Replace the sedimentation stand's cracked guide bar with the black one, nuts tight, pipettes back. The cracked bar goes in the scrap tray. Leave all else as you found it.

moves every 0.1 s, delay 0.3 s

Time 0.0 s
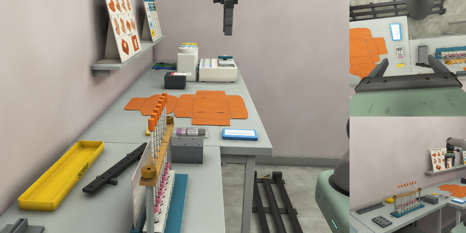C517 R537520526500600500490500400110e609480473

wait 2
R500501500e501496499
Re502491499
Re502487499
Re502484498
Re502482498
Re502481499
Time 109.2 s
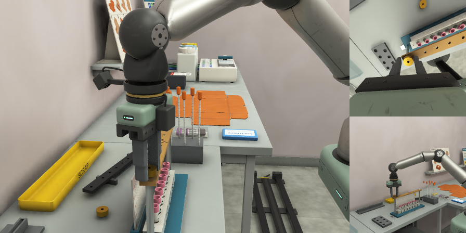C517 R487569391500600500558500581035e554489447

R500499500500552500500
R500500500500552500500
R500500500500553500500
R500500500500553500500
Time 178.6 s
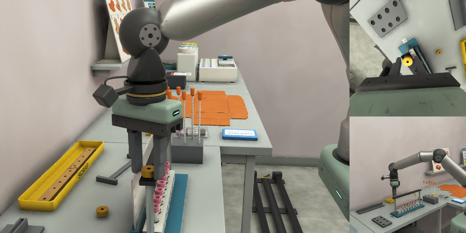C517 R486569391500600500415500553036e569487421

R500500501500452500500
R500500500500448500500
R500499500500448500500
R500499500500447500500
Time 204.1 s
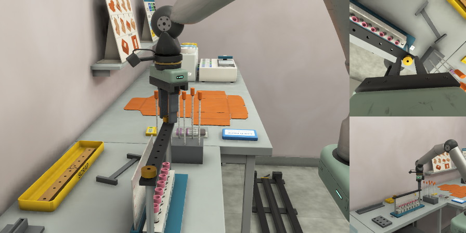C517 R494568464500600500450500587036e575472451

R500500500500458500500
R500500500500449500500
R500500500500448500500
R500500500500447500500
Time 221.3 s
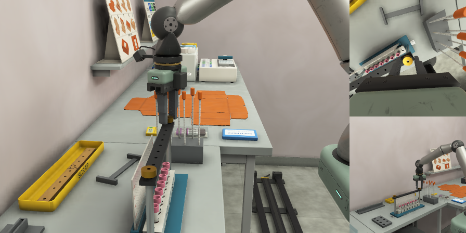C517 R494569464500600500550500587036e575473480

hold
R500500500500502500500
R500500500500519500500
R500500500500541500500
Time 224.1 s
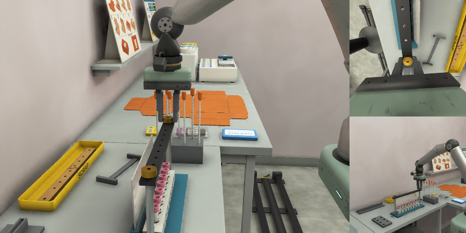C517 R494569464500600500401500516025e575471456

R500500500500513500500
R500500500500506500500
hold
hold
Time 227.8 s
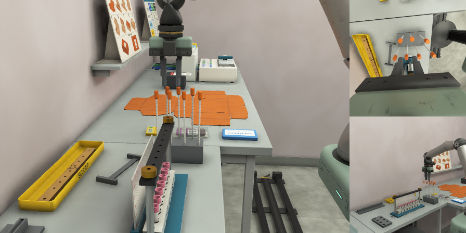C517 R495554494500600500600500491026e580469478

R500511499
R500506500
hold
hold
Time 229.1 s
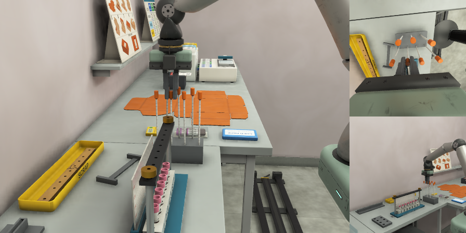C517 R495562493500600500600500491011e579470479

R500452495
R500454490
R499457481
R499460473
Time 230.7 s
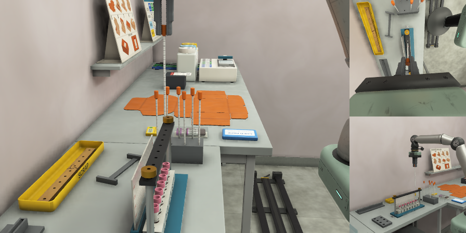C517 R492515444500600499600500490011e579469463

R495501451
R496501452
R496500458
R497500467
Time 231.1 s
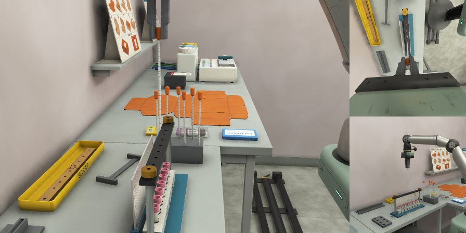C517 R490515422500600499600500490011e572473455

R498500478
R499501487
R499500495
R499500499
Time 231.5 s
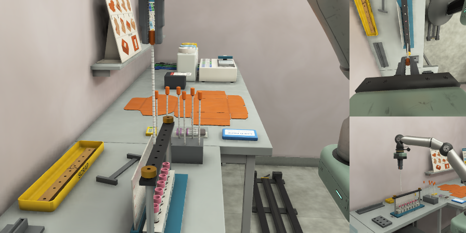C517 R488515405500600499600500490011e566479447

hold
hold
R500506501
R500512502
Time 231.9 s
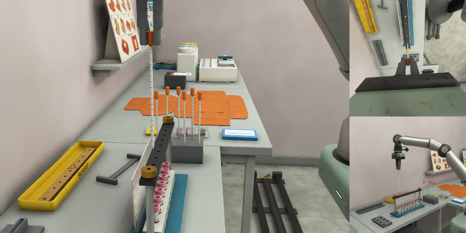C517 R488516403500600498600500490011e565479446

R500514502
R501513500
R501515500
R500519500
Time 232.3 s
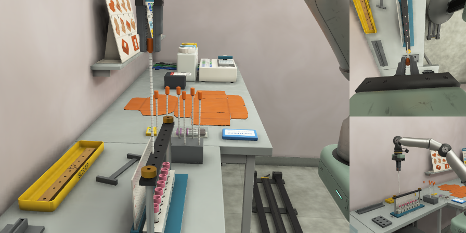C517 R488520404500600498600500490011e566479447

R499527500
R500535500
R500540500
R500541500
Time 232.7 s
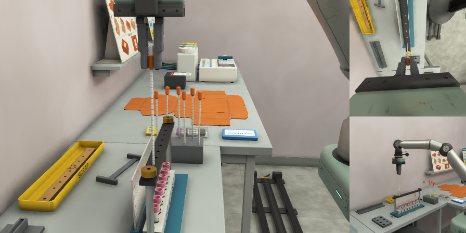C517 R488529403500600498600500490011e567478448

R500538500
R500533500
R500523500
R500513500
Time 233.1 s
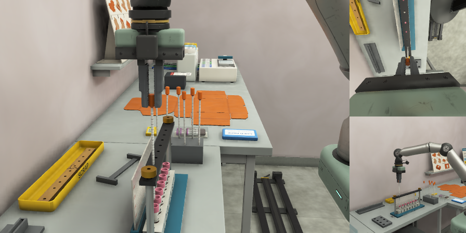C517 R488546403500600498600500490011e566478449

R500505500
hold
hold
R500500500500500500515
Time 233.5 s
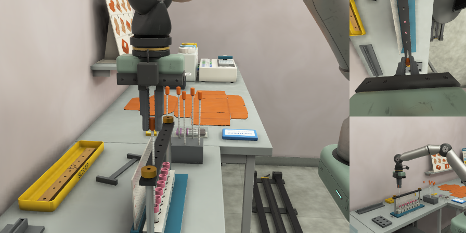C517 R488553403500600498600500490011e565479449

hold
hold
hold
R500500501
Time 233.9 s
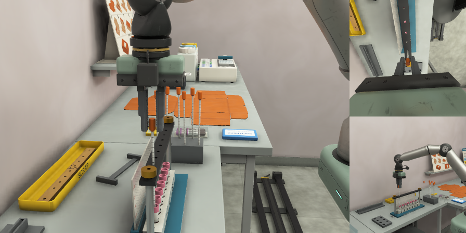C517 R488553403500600498600500490026e565479449

R501499507
R502499515
R504499528
R506499540
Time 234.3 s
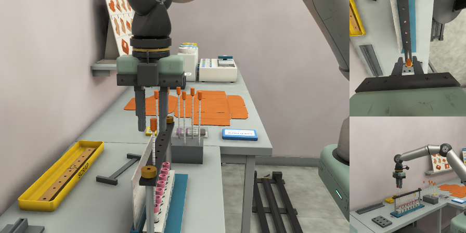C517 R488553404500600498600500490026e566478450

R508499547
R509499549
R510500549
R510500550
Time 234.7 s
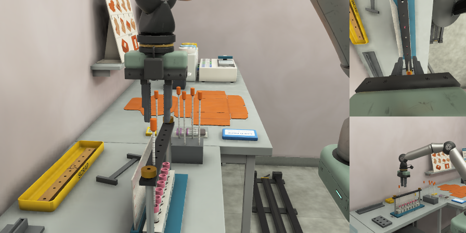C517 R491553421500600498600500490026e571473457

R510500550
R510500550501500500500
R510500549
R510500549
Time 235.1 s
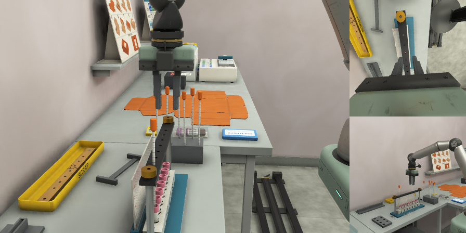C517 R495553443500600498600500490026e579468464

R510501550
R510500550501500499500
R511500549
R510500548
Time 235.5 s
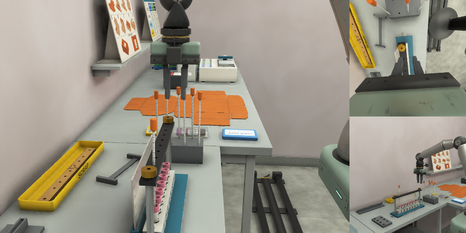C517 R499553465499600499600501490026e586466470

R509500543
R507500536
R505500525
R503500515
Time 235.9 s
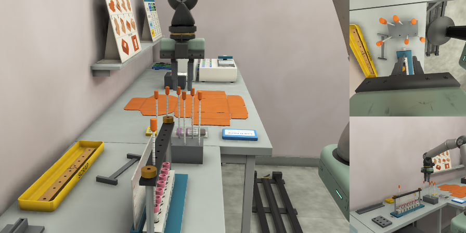C517 R504553485500600499600500491026e589465474

R501500507
hold
hold
hold
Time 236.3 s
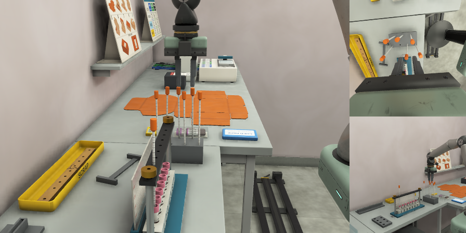C517 R505553493500600499600500491026e589465476

hold
R500504499
R500509498
R500516498
R500519498
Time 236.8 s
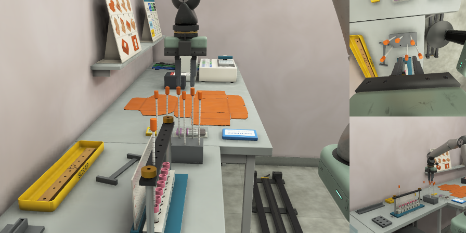C517 R505554493500600500600500491026e589465476

R500517498
R500511498
R500505499
hold
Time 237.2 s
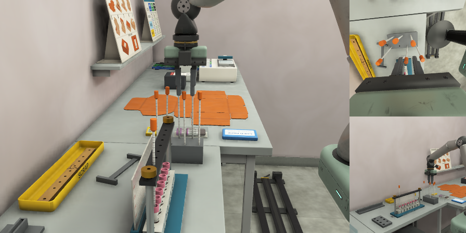C517 R505561492500600500600500491026e587466477

hold
R500500500500500500484
hold
hold
R500500500500500500497
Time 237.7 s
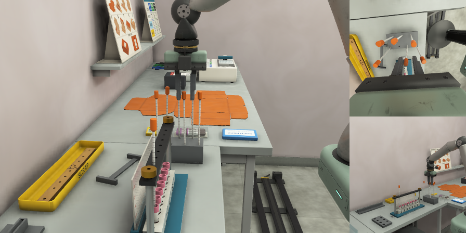C517 R505562492500600500600500491026e586466477

R500496500
R500489500
R500476500
R500462500
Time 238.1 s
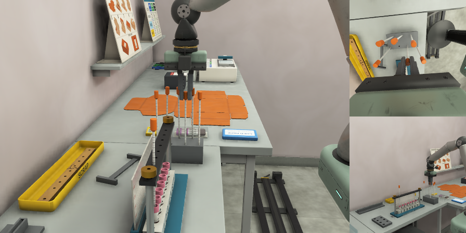C517 R505562492500600500600499491011e586466477

R499454498
R496452493
R492454486
R487458478499500500500
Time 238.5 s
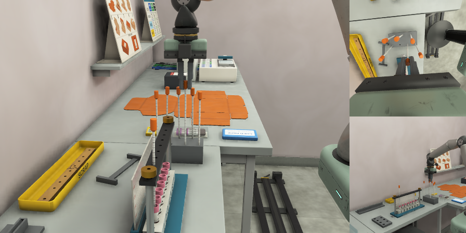C517 R505549492500600500600500490011e591464475

R484462472
R483464469499500500500
R484467465
R486475461499500500500
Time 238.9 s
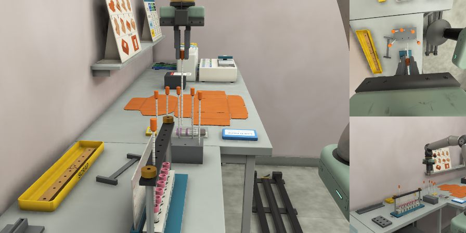C517 R501529484500600499600500490011e590465473

R489484457
R493493452499500500500
R494499449
R495501448
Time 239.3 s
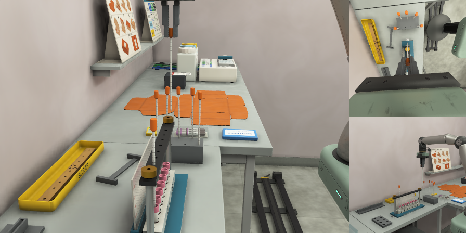C517 R494516468500600498600500490011e584467470

R495501448
R495500448
R495500448
R495500448
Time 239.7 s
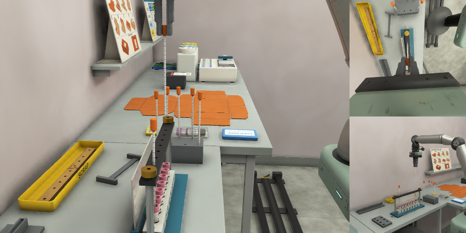C517 R492516446500600497600500490011e579469464

R496500453
R496501461
R497501471
R498500481
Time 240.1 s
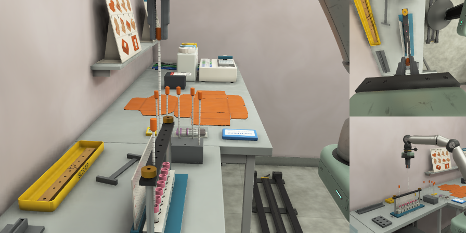C517 R490516423500600497600500490011e572473456

R500500490
R500500496
hold
hold
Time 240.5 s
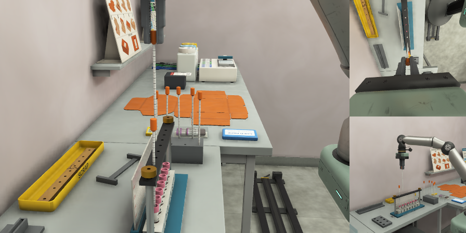C517 R489516411500600497600500490011e569476451

hold
R500506501
R500512501
R500513501
